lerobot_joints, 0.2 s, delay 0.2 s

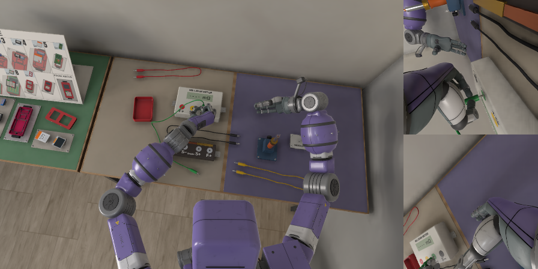R joints 99 47 -32 60 89 -88 88, 662 -302 92, 17 95 -27, 36 -32 -87, 96, tips 15 -12 123, 21 106 124, 4 106 125, -13 107 122. L joints 109 19 -76 80 52 -23 -56, 716 -95 75, 92 -17 -36, 19 98 1, 1, tips 18 -34 106, 19 -56 108, 6 -46 62, -10 -43 56. Torso joints 261. Base. Camera 259 19 1068, 32 -8 -94, -21 -98 1
{"right_j1.pos": 98.9, "right_j2.pos": 47.4, "right_j3.pos": -31.5, "right_j4.pos": 60.1, "right_j5.pos": 89.3, "right_j6.pos": -87.7, "right_j7.pos": 87.5, "right_grip.pos": 100, "right_thumb_x.pos": 14.9, "right_thumb_y.pos": -12.0, "right_thumb_z.pos": 123.1, "right_index_x.pos": 21.1, "right_index_y.pos": 105.7, "right_index_z.pos": 124.2, "right_middle_x.pos": 3.9, "right_middle_y.pos": 106.3, "right_middle_z.pos": 125.3, "right_ring_x.pos": -12.5, "right_ring_y.pos": 106.7, "right_ring_z.pos": 121.6, "left_j1.pos": 109.3, "left_j2.pos": 19.4, "left_j3.pos": -76.4, "left_j4.pos": 80.0, "left_j5.pos": 52.2, "left_j6.pos": -23.2, "left_j7.pos": -56.0, "left_grip.pos": 1, "left_thumb_x.pos": 18.2, "left_thumb_y.pos": -34.3, "left_thumb_z.pos": 106.4, "left_index_x.pos": 19.0, "left_index_y.pos": -55.7, "left_index_z.pos": 108.4, "left_middle_x.pos": 6.4, "left_middle_y.pos": -45.7, "left_middle_z.pos": 62.2, "left_ring_x.pos": -10.4, "left_ring_y.pos": -43.0, "left_ring_z.pos": 55.9, "t1.pos": 260.9, "forward.pos": 0.0, "left.pos": 0.0, "turn_left.pos": 0.0}

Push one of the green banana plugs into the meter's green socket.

{"right_j1.pos": 99.0, "right_j2.pos": 47.3, "right_j3.pos": -31.5, "right_j4.pos": 60.0, "right_j5.pos": 89.3, "right_j6.pos": -87.7, "right_j7.pos": 87.5, "right_grip.pos": 100, "right_thumb_x.pos": 14.9, "right_thumb_y.pos": -12.0, "right_thumb_z.pos": 123.1, "right_index_x.pos": 21.1, "right_index_y.pos": 105.6, "right_index_z.pos": 124.2, "right_middle_x.pos": 3.9, "right_middle_y.pos": 106.3, "right_middle_z.pos": 125.3, "right_ring_x.pos": -12.6, "right_ring_y.pos": 106.7, "right_ring_z.pos": 121.6, "left_j1.pos": 108.4, "left_j2.pos": 19.3, "left_j3.pos": -76.5, "left_j4.pos": 79.6, "left_j5.pos": 51.5, "left_j6.pos": -22.5, "left_j7.pos": -56.1, "left_grip.pos": 0, "left_thumb_x.pos": 21.4, "left_thumb_y.pos": -54.1, "left_thumb_z.pos": 95.0, "left_index_x.pos": 22.9, "left_index_y.pos": -36.9, "left_index_z.pos": 94.8, "left_middle_x.pos": 6.4, "left_middle_y.pos": -45.2, "left_middle_z.pos": 62.6, "left_ring_x.pos": -10.1, "left_ring_y.pos": -42.9, "left_ring_z.pos": 56.1, "t1.pos": 260.8, "forward.pos": -0.1, "left.pos": 0.0, "turn_left.pos": 0.0}
